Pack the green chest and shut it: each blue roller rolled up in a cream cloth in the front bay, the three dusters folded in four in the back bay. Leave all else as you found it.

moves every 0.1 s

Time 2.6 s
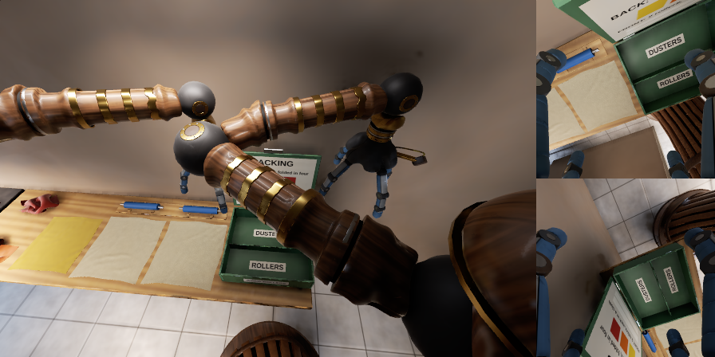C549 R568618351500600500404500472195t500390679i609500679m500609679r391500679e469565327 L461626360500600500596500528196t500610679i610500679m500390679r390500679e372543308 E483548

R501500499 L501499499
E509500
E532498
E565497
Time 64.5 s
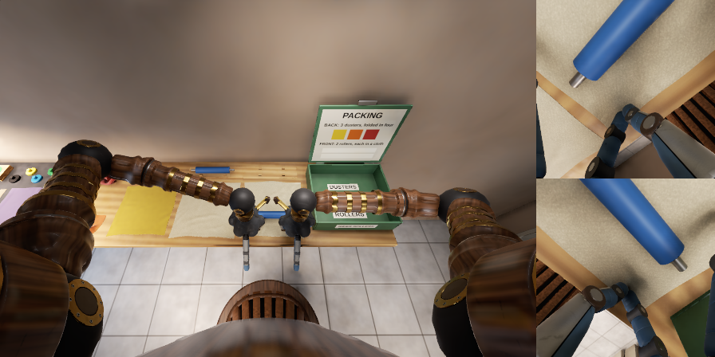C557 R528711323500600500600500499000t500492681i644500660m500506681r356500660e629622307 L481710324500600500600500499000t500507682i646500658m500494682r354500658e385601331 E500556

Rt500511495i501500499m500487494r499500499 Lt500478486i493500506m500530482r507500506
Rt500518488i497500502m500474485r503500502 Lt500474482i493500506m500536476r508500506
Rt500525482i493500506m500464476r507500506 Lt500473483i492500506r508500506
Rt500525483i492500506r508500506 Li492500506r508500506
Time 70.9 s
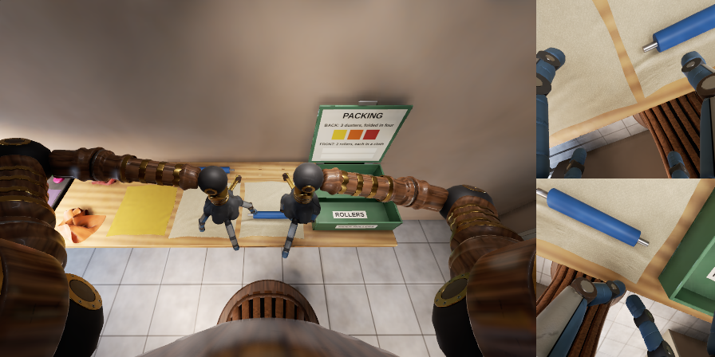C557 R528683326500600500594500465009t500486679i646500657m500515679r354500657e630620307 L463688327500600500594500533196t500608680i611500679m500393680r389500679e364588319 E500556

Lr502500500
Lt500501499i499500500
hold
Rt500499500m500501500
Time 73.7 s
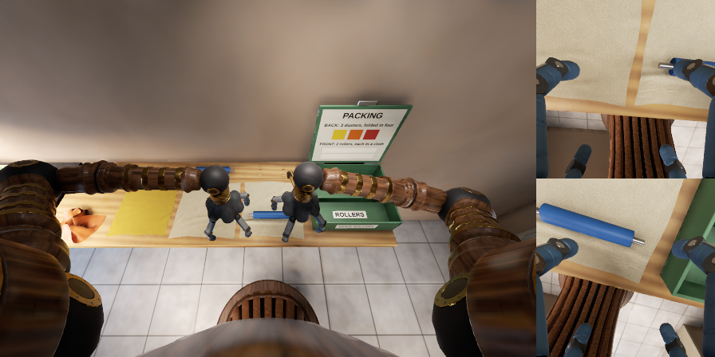C557 R528684327500600500587500451163t500408679i591500679m500590679r409500679e630622306 L464688328500600500563500578163t500592679i591500679m500410679r410500679e363599313 E500556

R500500500500503500500t500503500i496500500m500495500r505500500 L502499499500490501500t500494500i495500500m500505500r506500500
R500500499500503500500t500503500i495500500m500496500r505500500 L503499499501490500500t500497500i495500500m500505500e502512495
R500500499t500506500i495500500m500495500r505500500 L503499499501490500500t500495500i495500500m500505500r506500500
R500500499500502500500t500504500i495500500m500495500r505500500 L502500499500490500500i495500500m500504500
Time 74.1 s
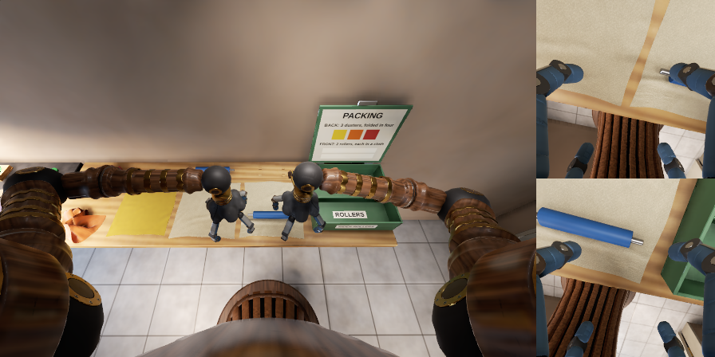C557 R528684327500600499585500448152t500413679i585500679m500585679r415500679e630622306 L465688328500600500550500587153t500587679i585500679m500415679r416500678e363604311 E500556

R500500500500503500500t500506500i495500500m500495500r505500500 L502500499500490500500t500494500i495500500m500505500r505500500
R500500500501503500500t500503500i495500500m500496500r505500500 L502500500500490500500t500497500i496500500m500504500
R500500500501503500500t500505500i495500500m500495500r505500500 L503499500500490500500t500494500i495500500m500505500r505500500
R500500499500503500500i495500500m500495500r505500500 L503499499500490500500t500497500i495500500m500505500
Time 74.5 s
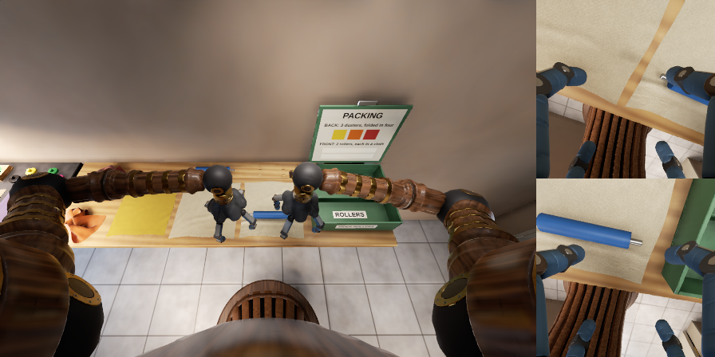C557 R528684327500600500582500443142t500418679i580500679m500579679r421500679e629623306 L466688328500600500535500594142t500582679i579500679m500420679r421500678e364607310 E500556

R500500499500503500500t500505500i495500500m500495500r505500500 L503499499500490500500t500494500i495500500m500505500r506500500
R500500500500503500500i495500500m500495500r505500500 L503500500500490500500t500497500i495500500m500505500
R500500500500503500500t500506500i495500500m500495500r505500500 L503500499500490500500t500495500i495500500m500505500r506500500
R500500500500503500500t500503500i495500500m500495500r505500500 L503500499501490500500t500497500i495500500m500505500
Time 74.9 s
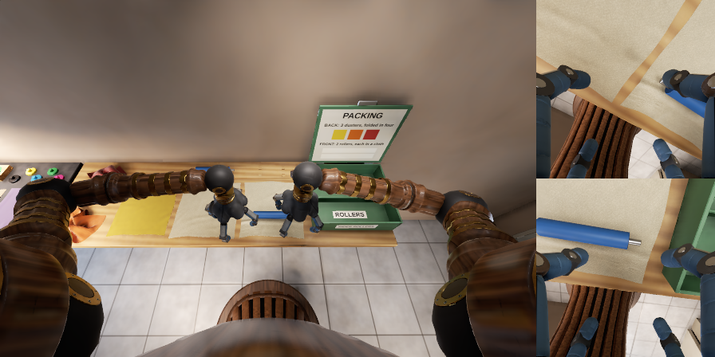C557 R528684328500600500580500440131t500424679i574500679m500574679r426500679e629624305 L468688328500600500520500598131t500576679i574500679m500426679r427500678e365611309 E500556

R500500499500503500500t500505500i495500500m500495500r505500500 L503499499501490500500t500495500i495500500m500505500r505500500
R500500499500503500500t500505500i495500500m500496500r504500500e500498502 L504499499500490500500t500495500i496500500m500504500
R500501500500502500500i495500500m500495500r505500500e501494505 L504499500500490500500t500495500i495500500m500505500r505500500
R500501500500502500500t500505500i495500500m500495500r505500500e501495504 L504500500500490500500t500495500i495500500m500505500r504500500
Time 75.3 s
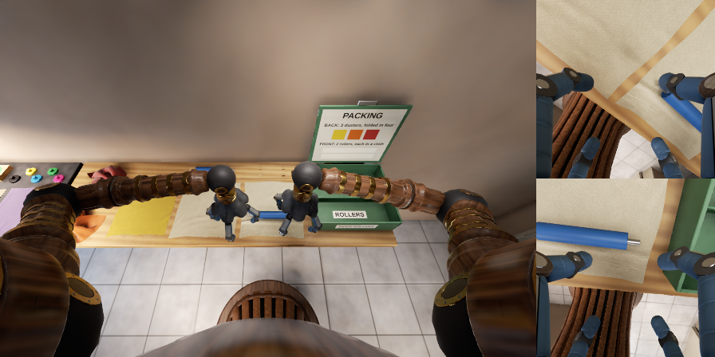C557 R528685328500600500577500437120t500429679i568500679m500568679r432500679e629623306 L469688329500600500505500600120t500571679i568500679m500431679r432500678e367615307 E500556

R500500499500503500500t500505500i495500500m500495500r505500500 L503500499500490501500t500495500i495500500m500505500r505500500
R500500499500503500500t500505500i495500500m500495500r505500500 L503500499500490501500t500495500i495500500m500505500r505500500
R500500500500503500500t500505500i495500500m500495500r505500500 L504499499500490500500t500495500i495500500m500505500r505500500
R500501500500503500500t500505500i495500500m500495500r505500500 L504499499500490500500t500495500i495500500m500505500r505500500
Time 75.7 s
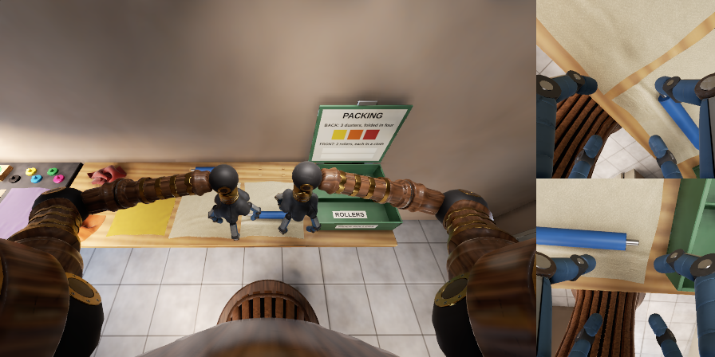C557 R528685328500600499574499433108t500435679i563500679m500563679r437500679e629623306 L470688328500600500489500599108t500564679i563500679m500437679r437500679e369619306 E500556

R500501499501503500500t500505500i495500500m500495500r505500500 L504499499500490500500t500496500i495500500m500505500r505500500
R500500499501503500500t500505500i495500500m500495500r505500500 L504500500501490500500t500495500i495500500m500505500r505500500
R500500499500502500500t500505500i495500500m500495500r505500500 L503500500501490500500t500496500i495500500m500505500r505500500e505512495
R500501499500502500500t500504500i495500500m500495500r505500500 L503499499500490500500t500496500i495500500m500505500r505500500
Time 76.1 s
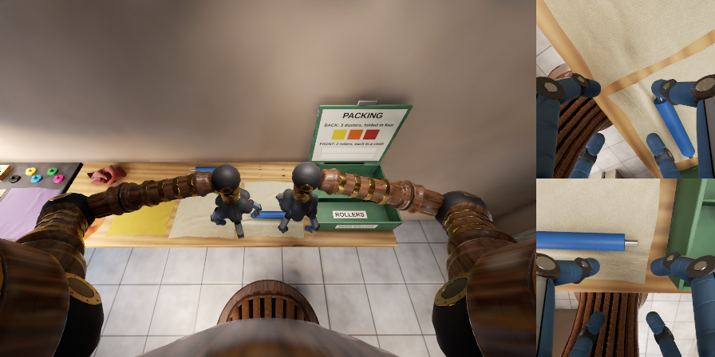C557 R528685328500600500572500430096t500441679i557500679m500557679r443500679e629624305 L472688329500600500474500596097t500559679i557500679m500443679r443500679e371623305 E500556

R500501499500503500500t500505500i495500500m500495500r505500500 L504499499500490500500t500496500i495500500m500505500r505500500
R500501499t500504500i495500500m500495500r505500500 L505500499500491500500t500496500i496500500m500505500r504500500
R500502500t500504500i495500500m500495500r505500500 L505502499500492500500t500496500i495500500m500505500r504500500
R500504500t500504500i496500500m500496500r504500500 L506503499500493500500t500496500i496500500m500504500r504500500
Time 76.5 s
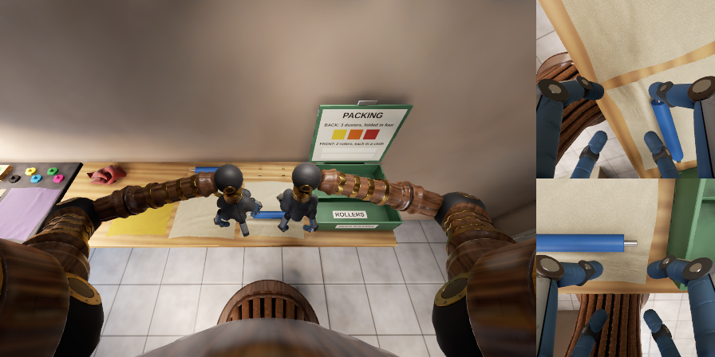C557 R528686328500600500570500429085t500446679i551500679m500551679r449500679e628625305 L474689329500600500461500592086t500554679i552500679m500449679r448500679e373627303 E500556

R499505499t500504500i495500500m500495500r505500500 L507504499500493500500t500496500i495500500m500505500r504500500
R499506499t500504500i496500500m500496500r504500500 L507505499500493500500t500496500i495500500m500504500r504500500e507504503
R499508499t500504500i495500500m500495500r505500500 L507505499500493500500t500496500i495500500m500505500r504500500e506500506
R500509499t500504500i496500500m500496500r504500500 L508506499501493500500t500496500i496500500m500504500r504500500
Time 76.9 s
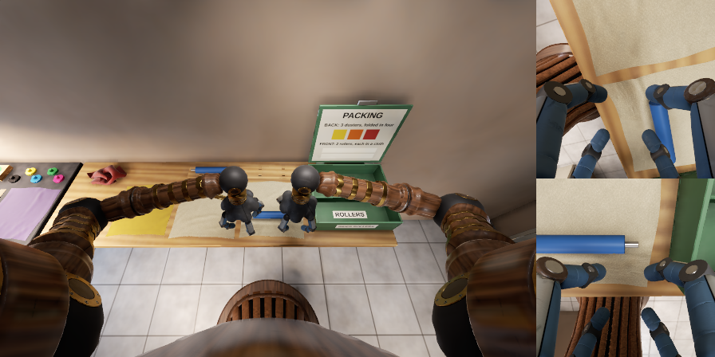C557 R527690328500600500570500429075t500451679i546500679m500546679r454500679e628625304 L477691329500600500451500587076t500549678i546500679m500454679r452500678e376629304 E500556

R500508499t500504500i495500500m500495500r505500500 L509507499501493500500t500496500i495500500m500505500r504500500
R499508499t500504500i495500500m500495500r505500500 L509507499500493500500t500496500i495500500m500505500r504500500
R499509498t500504500i495500500m500495500r505500500 L508507499500493500500t500496500i495500500m500505500r504500500
R499509498t500504500i495500500m500495500r505500500 L508507499500493500500t500496500i496500500m500505500r504500500e507504503
